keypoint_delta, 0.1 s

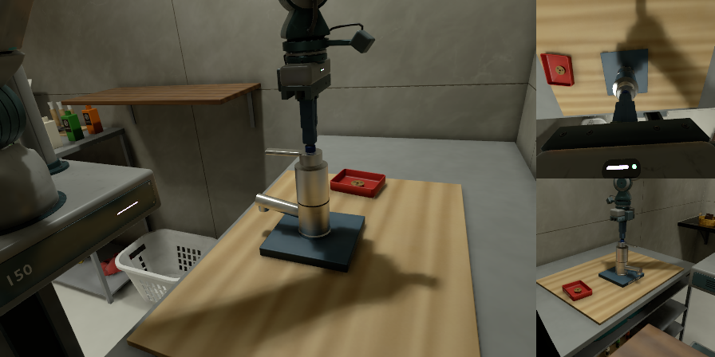R 53 174 556, -1 100 1, -41 0 -91, 0. Base. Camera 392, -4 40 91, 100 10 0

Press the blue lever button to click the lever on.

R500509500 B500500500
